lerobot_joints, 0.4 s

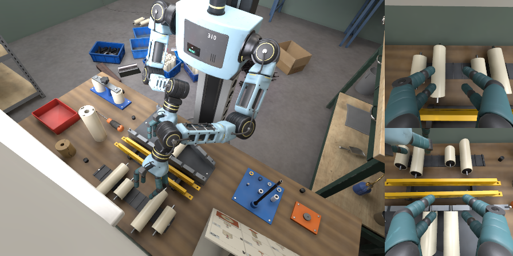R joints 26 0 -54 109 -7 -104 142, 455 31 887, 57 0 -82, 0 -100 0, 49, tips 19 -33 131, 19 32 131, -19 33 132, -19 -33 131. L joints 38 12 -33 87 12 -83 122, 630 125 876, 57 -1 -82, 0 -100 1, 49, tips 19 32 131, 19 -33 131, -19 -33 131, -19 33 131. Torso joints 677. Base. Camera 767 350 1555, -53 -29 -80, -56 83 7
{"right_j1.pos": 26.1, "right_j2.pos": -0.5, "right_j3.pos": -54.4, "right_j4.pos": 108.9, "right_j5.pos": -7.4, "right_j6.pos": -104.2, "right_j7.pos": 142.2, "right_grip.pos": 44, "right_thumb_x.pos": 18.6, "right_thumb_y.pos": -32.7, "right_thumb_z.pos": 131.3, "right_index_x.pos": 18.6, "right_index_y.pos": 32.1, "right_index_z.pos": 131.3, "right_middle_x.pos": -18.6, "right_middle_y.pos": 32.6, "right_middle_z.pos": 131.6, "right_ring_x.pos": -18.6, "right_ring_y.pos": -32.8, "right_ring_z.pos": 131.3, "left_j1.pos": 37.8, "left_j2.pos": 12.1, "left_j3.pos": -33.5, "left_j4.pos": 86.8, "left_j5.pos": 12.0, "left_j6.pos": -82.6, "left_j7.pos": 122.1, "left_grip.pos": 44, "left_thumb_x.pos": 18.6, "left_thumb_y.pos": 32.2, "left_thumb_z.pos": 131.3, "left_index_x.pos": 18.6, "left_index_y.pos": -32.7, "left_index_z.pos": 131.2, "left_middle_x.pos": -18.6, "left_middle_y.pos": -32.9, "left_middle_z.pos": 131.2, "left_ring_x.pos": -18.6, "left_ring_y.pos": 33.0, "left_ring_z.pos": 131.4, "t1.pos": 677.4, "forward.pos": 0.0, "left.pos": 0.0, "turn_left.pos": 0.0}

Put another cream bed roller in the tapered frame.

{"right_j1.pos": 29.7, "right_j2.pos": 10.4, "right_j3.pos": -40.7, "right_j4.pos": 108.2, "right_j5.pos": 4.3, "right_j6.pos": -97.2, "right_j7.pos": 132.2, "right_grip.pos": 44, "right_thumb_x.pos": 18.6, "right_thumb_y.pos": -32.8, "right_thumb_z.pos": 131.3, "right_index_x.pos": 18.6, "right_index_y.pos": 32.2, "right_index_z.pos": 131.3, "right_middle_x.pos": -18.6, "right_middle_y.pos": 32.7, "right_middle_z.pos": 131.6, "right_ring_x.pos": -18.6, "right_ring_y.pos": -32.9, "right_ring_z.pos": 131.6, "left_j1.pos": 48.9, "left_j2.pos": -3.4, "left_j3.pos": -38.5, "left_j4.pos": 59.2, "left_j5.pos": 6.4, "left_j6.pos": -72.0, "left_j7.pos": 126.4, "left_grip.pos": 44, "left_thumb_x.pos": 18.6, "left_thumb_y.pos": 32.9, "left_thumb_z.pos": 130.5, "left_index_x.pos": 18.6, "left_index_y.pos": -33.0, "left_index_z.pos": 131.2, "left_middle_x.pos": -18.6, "left_middle_y.pos": -32.9, "left_middle_z.pos": 131.2, "left_ring_x.pos": -18.6, "left_ring_y.pos": 33.8, "left_ring_z.pos": 132.2, "t1.pos": 677.6, "forward.pos": -0.1, "left.pos": 0.2, "turn_left.pos": 0.0}
